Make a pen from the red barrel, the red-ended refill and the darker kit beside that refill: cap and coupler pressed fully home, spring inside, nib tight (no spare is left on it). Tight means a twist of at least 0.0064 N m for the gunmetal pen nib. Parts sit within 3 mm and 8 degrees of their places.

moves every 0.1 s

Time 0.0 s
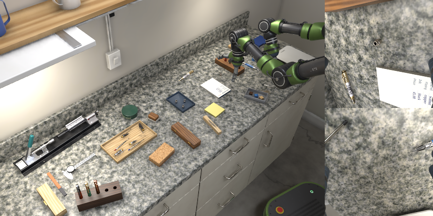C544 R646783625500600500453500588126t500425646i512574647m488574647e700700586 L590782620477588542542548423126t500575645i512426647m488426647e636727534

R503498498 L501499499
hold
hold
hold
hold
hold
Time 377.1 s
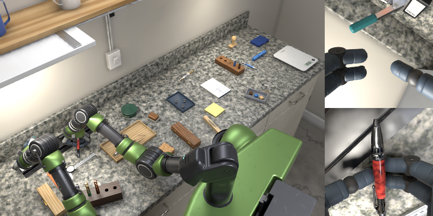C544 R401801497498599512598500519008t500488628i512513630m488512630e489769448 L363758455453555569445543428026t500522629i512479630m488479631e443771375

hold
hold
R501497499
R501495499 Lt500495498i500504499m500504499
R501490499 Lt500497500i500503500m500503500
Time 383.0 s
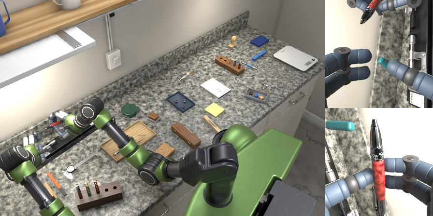C544 R382756490408527527486411543007t500488629i512512630m488511629e491774444 L375755465489532594536590473018t500518630i512483631m488483631e431766369

R498490496517481503500 L511493502511497477500
R498490495517481503500 L512493501510498477500
R499489495517480503500 L512492501511498477500
R500489495516481502500 L512492501510498476500
R500490495515482502500 L512491501511498476500
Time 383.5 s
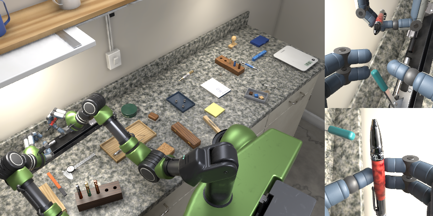C544 R381752488402520508481403518007t500488629i512512630m488511629e492773447 L379752466494522597563576486018t500518630i512483631m488483631e430768366

R501492495513485502500 L511491502510498476500
R501494496510489502500 L511491501510498477500
L511492501510498477500
R501497498 L510492501510498479500
L509493501508498482500
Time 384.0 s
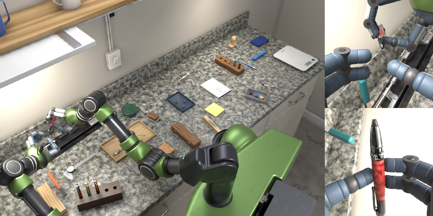C544 R381751487402518498482402506007t500488629i512512630m488511629e492772448 L383749467496512599584555497018t500518630i512483631m488483631e431771364

L507494500506499487500
hold
L503497499502500496500
hold
L501499499
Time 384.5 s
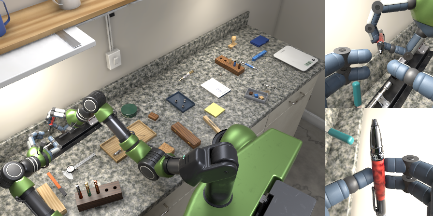C544 R381750487402518498482402505007t500488629i512512630m488511629e492772448 L384748467496508600589546500018t500518630i512483631m488483631e432773363

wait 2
L502500504
L503500509499499500500
L503501515
L503501518498499500500
L502501518
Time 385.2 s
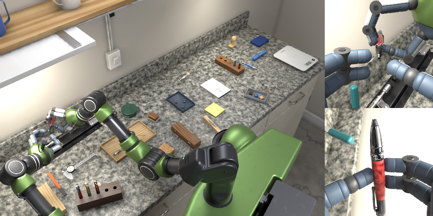C544 R381750487402518498482402505007t500488629i512512630m488511629e492772448 L385748471496509599589546500018t500518630i512483631m488483631e432772365

L502501516
L501501515
L501501514
L500501512
L500500510
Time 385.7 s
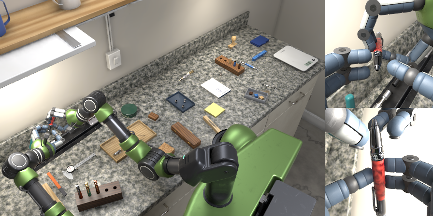C544 R381750487402518498482402505007t500488629i512512630m488511629e492772448 L385749477495510599589546499018t500518630i512483631m488483631e432768368

hold
L501499503
hold
hold
hold
Lt500496500i500504500m500504500
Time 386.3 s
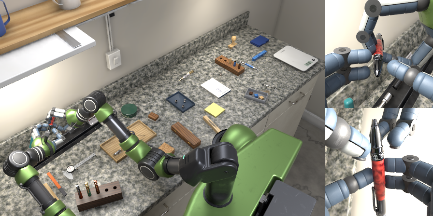C544 R381750487402518498482402505007t500488629i512512630m488511629e492772448 L385749479495510599589546500018t500518630i512483631m488483631e432767369

Ri500494496 Lt500495500i500505500m500505500
Lt500495500i500505500m500505500
Lt500495500i500505500m500505500
Lt500495500i500505500m500505500
Lt500495500i500505500m500505500
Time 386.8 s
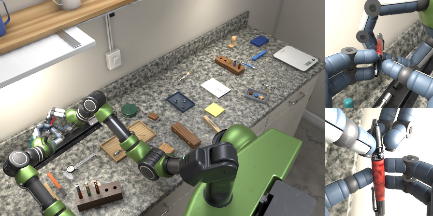C544 R381750487402518498482402505007t500488629i512512629m488511629e492772448 L385749479495510599589546500003t500511630i512491631m488490631e432767369

Lt500501500i500505500m500505500
Lt500499499i500501499m500500499
Lt500497498i500501499m500501499
hold
Lt500496498i500501499
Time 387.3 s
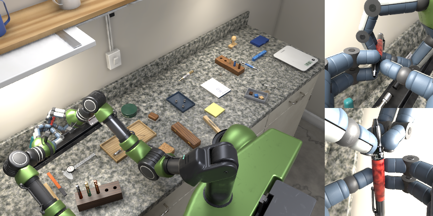C544 R381750487402518498482402505007t500488629i512512629m488511629e492772448 L385749479495510599589546500000t500510629i512493630m488492630e432767369

Li500502499m500502499
hold
Lt500498499i500501499m500501499
hold
Rt500507497m500495498
hold
Rt500505498i500495498m500497499
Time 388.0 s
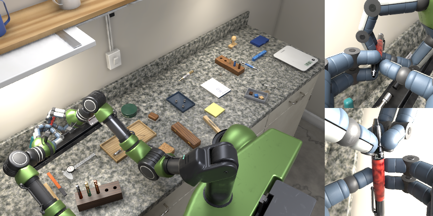C544 R381750487402518498482402506007t500487629i512512629m488511629e492772448 L385749479495510599589546500000t500509629i512493630m488493630e432767369

Rt500502499i500498500m500499500
Rt500499500i500501500m500501500
Rt500498500i500502500m500502500
Rt500498499i500502499m500502499
hold
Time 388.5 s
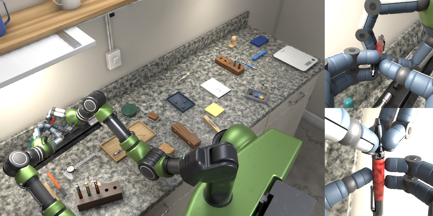C544 R381750487402518498482402505012t500485629i512514629m488513629e492772448 L385749479495510599589546500000t500509629i512493630m488492630e432767369

Rt500499499m500501500
hold
hold
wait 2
R502499499499500500500
R503498499498500500500
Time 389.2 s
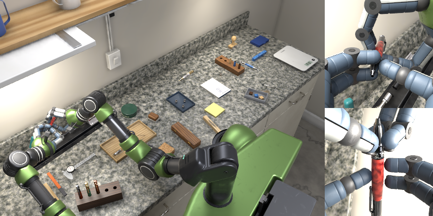C544 R381750487402518498482402506013t500484629i512514629m488514629e492772448 L385749479495510599589546500000t500508629i512493630m488492630e432767369

R504498500497500500500
R504498500496500500500
hold
hold
hold
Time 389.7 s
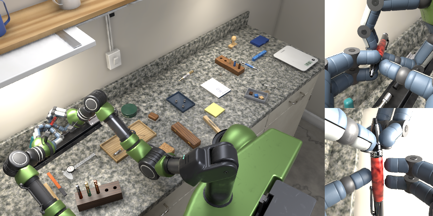C544 R382750487402518497482402510013t500484629i512514629m488514629e492772449 L385749479495510599589546500000t500508629i512493630m488492630e432767369

L501499499
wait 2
Rt500499501i500497502m500497502
hold
Ri500496501m500496501
Ri500495500m500495500
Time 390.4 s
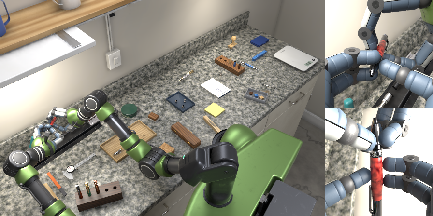C544 R382750487402518497482402510012t500483630i512512631m488511631e492772449 L385749479495510599589546500000t500508629i512493630m488492630e432767369

Ri500495500m500495500
Ri500500499m500495500
Rt500503499i500499499m500499499
Rt500506497i500497498m500499498
Rt500509495i500494497m500497497
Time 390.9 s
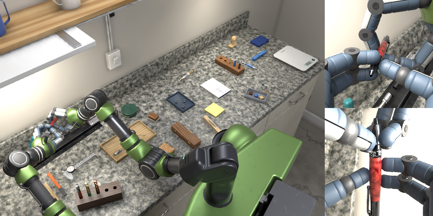C544 R382750487402518497482402510009t500483630i512510631m488507630e492771449 L385749479495510599589546500000t500508629i512493630m488492630e432767369

Ri500493497m500495497
Rt500507496
Ri500493497
Rt500504499i500493497m500497499
Rm500498499
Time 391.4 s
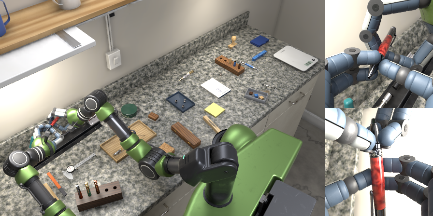C544 R382750487402518497482402510000t500488626i512508630m488503628e492771449 L385749479495510599589546500000t500508629i512493629m488492630e432767369

Rt500503500i500493497m500498500
Rt500501501i500497499m500499501
Rt500499502i500499500m500501502
Rt500500501i500499500m500500501
Ri500498500
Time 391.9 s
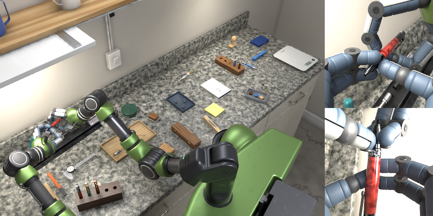C544 R382750487402518497482402510000t500489628i512504629m488502629e492771449 L385749479495510599589546500000t500508628i512494629m488492630e432767369

Rt500502500
hold
Ri500498499m500499500
Rt500502499
Ri500497499m500498500 L501499499499499498500
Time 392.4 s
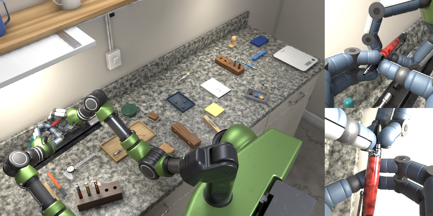C544 R382750487402518497482402510000t500490629i512503630m488502629e492771449 L385749479495510599589546500000t500508628i512494629m488492630e432767369

Rt500502499 L501499499497498495500
L501498499496498492500
Rt500502499 L502498499495497489500
L502498499494497487500
Rt500502499 L502498499493497486500m500501500
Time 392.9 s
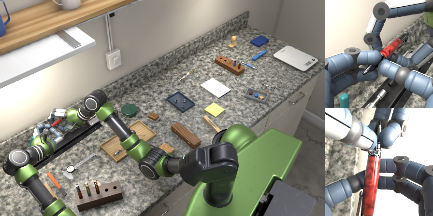C544 R382750487402518497482402510000t500491628i512502630m488501629e492771449 L385749479494515599592539500000t500508628i512494629m488492630e431766370

L501498500492497485500
L501498500492496485500
Rt500502499 L501497499493496486500
L501498499494496487500
L501498499495497489500
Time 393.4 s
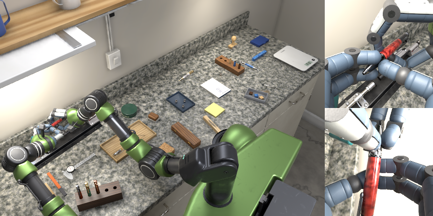C544 R382750487402518497482402510000t500491628i512502630m488501629e492771449 L385749479493527596598518502000t500508628i512494629m488492630e430764371

Rt500502499 L501498499496498491500
hold
hold
hold
Rm500498499
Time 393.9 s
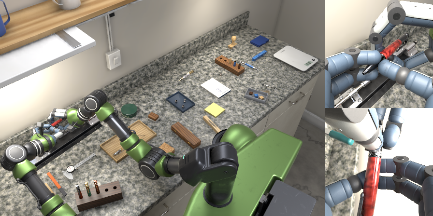C544 R382750487402518497482402510000t500491628i512502630m488501629e492771449 L385749479494531595599511503000t500508628i512494629m488492630e430763371

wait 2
Rm500499500
Rt500498500i500504501m500505501
Rt500492501i500512501m500514501
Rt500489501i500516501m500516501
Rt500490501m500514501
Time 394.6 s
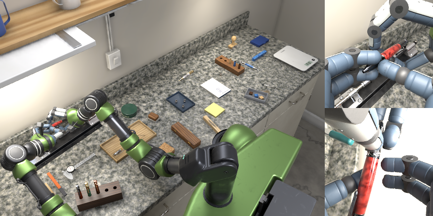C544 R382750487402518497482402510013t500483629i512514631m488513630e492771449 L385749479494531595599511503000t500508628i512494629m488493630e430763371

Rt500492500i500508500
Rt500495500m500504500
Rt500498500
Rt500501500
Rt500502500
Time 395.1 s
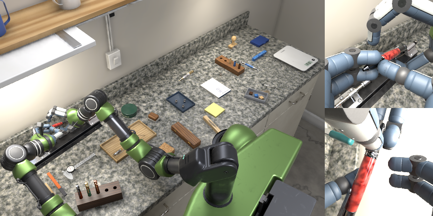C544 R382750487402518497482402510024t500478630i512519631m488519631e492772449 L385749479494531595599511503000t500507628i512494629m488493630e430763371

Rt500502500
Rt500502500
hold
hold
Rt500501500
hold
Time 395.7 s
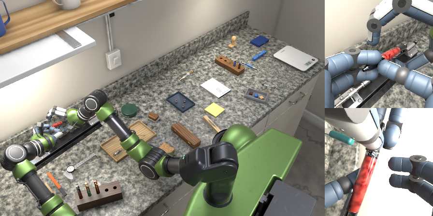C544 R382750487402518497482402510022t500480630i512519631m488519631e492772449 L385749479494531595599511503000t500507628i512494629m488493630e430763371

R502500498 L502500498499500500500
R502501497499500500500 L502501498499499500500
R502502496498499500500t500501499 L503502497498499500500
R502504495497498499500 L503503496497498500500
R502506495496497499500 L503504495496497500500
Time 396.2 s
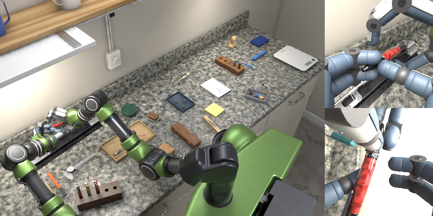C544 R382751486402518496481402511021t500481629i512519631m488519631e492772449 L385750478493533594599511504000t500507628i512494629m488493630e430763371

R502508494495497499500 L503506495495497499500
R502509494495496500500 L503508494494496499500
R502511494494496500500t500499500 L503509494494496499500
R501512494493495500500 L502510494493495499500
R501513493492495499500 L502511494492495499500
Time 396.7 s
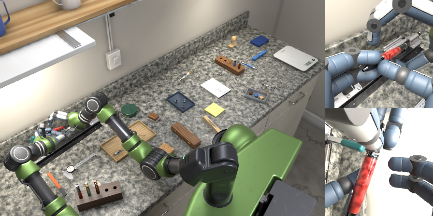C544 R382755484402518490480404517022t500480629i512519631m488519631e493773449 L386753477489540591599510508000t500507628i512494629m488493630e432766371

R500514493492495499500 L502512494492494499500
R500516492491494499500 L502513494491494499500
R500517493491494499500 L502514494491494500500
R500517493491494499500 L502514494491494500500
R500518494491494499500 L502515495490494499500
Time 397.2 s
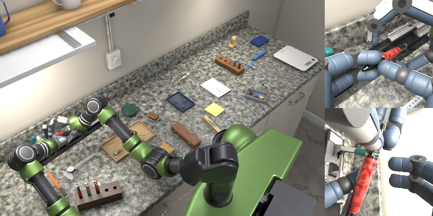C544 R382762481404518481477406527022t500480629i512519631m488519631e494773450 L386759475482551584598511514000t500507628i512494629m488493630e434768371

R500518494490494499500 L501515495490494499500
R500519494490494499500t500500501 L501516495490494499500
R500519494491494499500 L501516496491494499500
R499519494491494499500 L501517496491494499500
R499519494491494499500t500501500 L500517496491494499500
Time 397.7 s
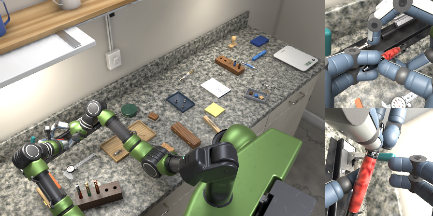C544 R381769479406516471474411537023t500479630i512519631m488519631e495772452 L386766473476561576597512521000t500507628i512494629m488493630e436769372

R499519494491494499500 L500517497491494499500
R499519495492494499500 L500517497492495499500
R498519496493495499500t500501499 L500516498492495499500
R498518497493495499500 L499516498493495500500
R499517497494496499500 L499515499494496500500
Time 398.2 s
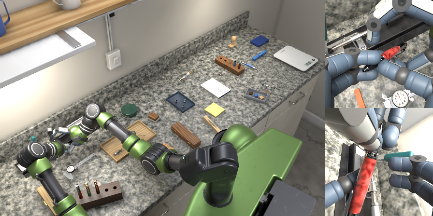C544 R380777478408513462470416544022t500480630i512519631m488519631e493769454 L386773472472569566596513526000t500507628i512494629m488493630e437769373

R499516497494496499500 L499515499495496500500
R499515498 L500514499495497500500
R499514498497498500500 L499513499
R500513499498499500500 L499512500497498500500
R500512499498499500500 L499511500
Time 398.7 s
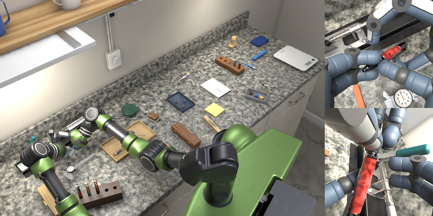C544 R379783477410511458468418548022t500480629i512519631m488519631e492766455 L385779472470573561594515529000t500507628i512494629m488493630e438769374

R500509500t500499500 L499510500
R499507500 L499508500
R499505501 L499505500
L499503500
hold
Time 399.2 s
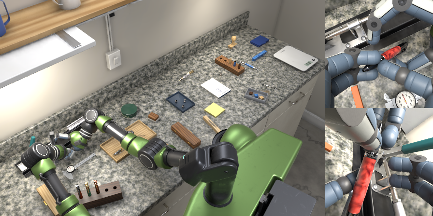C544 R379786478410510457467419549023t500479630i512519631m488519631e491764456 L384782473469574560594515530000t500507628i512494629m488493630e439770374

R501500499
hold
Rt500501500
hold
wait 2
R501499498500502498500
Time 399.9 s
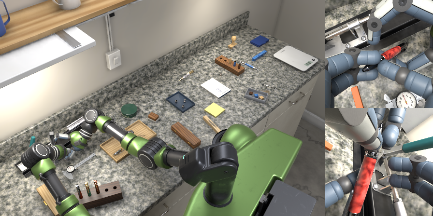C544 R379787478410511457467419549022t500480630i512519631m488519631e491764456 L384782473469574560594515530000t500507628i512494629m488493630e439770374

R502500498499503496500
R502502497498506493500
R503503497497508491500
R503503497496510489500
R504502498495511488500
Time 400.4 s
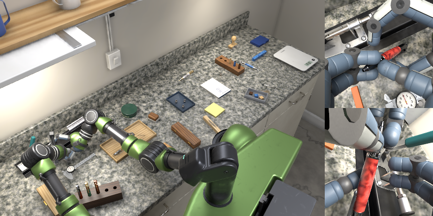C544 R379788478408518464464424554022t500480630i512519631m488519631e493768454 L384782473469574560594515530000t500507628i512494629m488493630e439770374

R504502498495511488500
R505502498495510488500
R505501498496510488500
R506500498496510488500
R507500497496511488500
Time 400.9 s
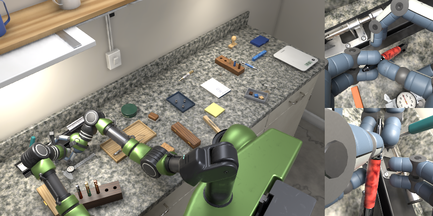C544 R380789478408531475461434564022t500480630i512519631m488519631e494772451 L384782473469574560594515530000t500507628i512494629m488493630e439770374

R508499498495511488500
R508498498495511488500
R508496498496510488500
R508497498496509490500
R507496499497507492500
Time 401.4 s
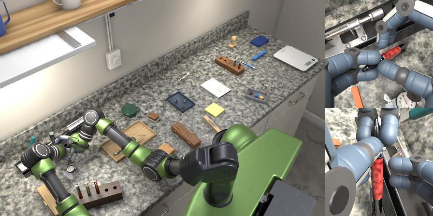C544 R383789477411544486461444573022t500480630i512519631m488519631e495775449 L384782473469574560594515530000t500507628i512494629m488493630e439770374

R505497499498505495500
hold
hold
hold
hold
R500499499498500501500t500504500i500496500m500496500
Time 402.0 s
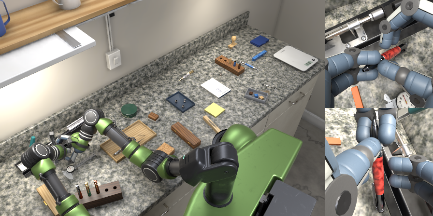C544 R384789478413548489462447576022t500480630i512519631m488519631e495775448 L384782473469574560594515530000t500507628i512494629m488493630e439770374

R500499499497499502500t500505500i500495500m500495500
Rt500505500i500495500m500495500
Rt500505500i500495500m500495500
R500499499t500505500i500495500m500495500
Rt500503500i500495500m500495500
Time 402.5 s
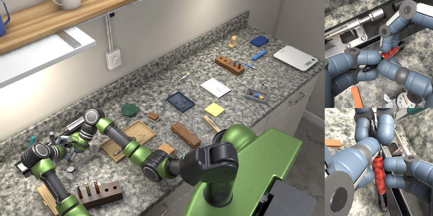C544 R384789478412546487462449577009t500487630i512512631m488513631e495775449 L384782473469574560594515530000t500507628i512494629m488493630e439770374

Rt500501499i500499499m500499499
Rt500503497i500498498m500498498
Rt500506496i500497498m500497497
Rt500505497i500497498
Rt500504498i500498499m500497499
Rt500501500i500499500m500499500
Rt500498500i500501500m500501500
Rt500497500i500502500m500502500 Li500501500m500501499
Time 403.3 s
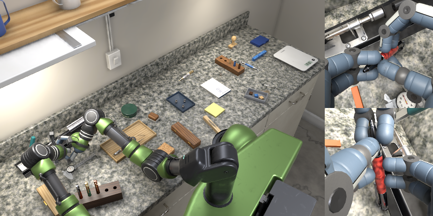C544 R384789478412546487462449577009t500487629i512513631m488513631e495775449 L384782473469574560594515530000t500507628i512494629m488493630e439770374

Rt500496500i500504500m500504500 Lt500499500
Ri500503500m500503500
R501499499 Lm500501500
hold
R501499499500500501500
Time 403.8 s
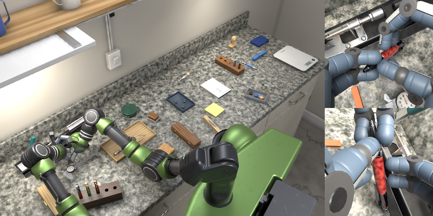C544 R384789478412546487462449577016t500483629i512516631m488516631e495775449 L384782473469574560594515530000t500507628i512494630m488493630e439770374

R500500499500498502500
R499500499500497504500
R499500499
hold
hold
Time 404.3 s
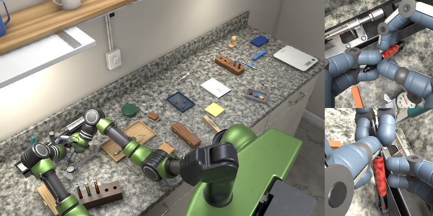C544 R383789477411543485462447576017t500483629i512516631m488517631e495775449 L384782473469574560594515530000t500507628i512494630m488493630e439770374

hold
hold
Rt500505500i500495500m500495500
R500499500
Rt500505500i500495500m500495500
Rt500500499i500499499m500499499
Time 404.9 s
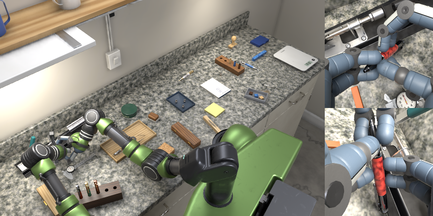C544 R383789478411543485462447576010t500486630i512513631m488513632e495774449 L384782473469574560594515530000t500506628i512494630m488493630e439770374

Rt500502498i500499498m500498498
Rt500504497i500497498m500497498
Rt500505497
hold
Rt500504498m500496498
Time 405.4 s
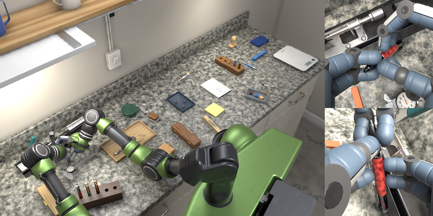C544 R383789478411543485462447576009t500487628i512512630m488513631e495774449 L384782473469574560594515530000t500506628i512494630m488494630e439770374

hold
hold
Lt500501500
Lt500504501i500496501m500497500
Lt500508501i500492501m500493500
Lt500508501i500491501m500492501
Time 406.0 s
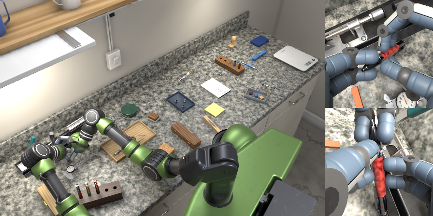C544 R383789478411543485462447576009t500487628i512512630m488513630e495774449 L384782473469574560594515530005t500512629i512490630m488490630e439770374

Li500493501m500493501
Li500495500m500495500
Li500496500m500496500
Lm500499500
Li500501500m500501500
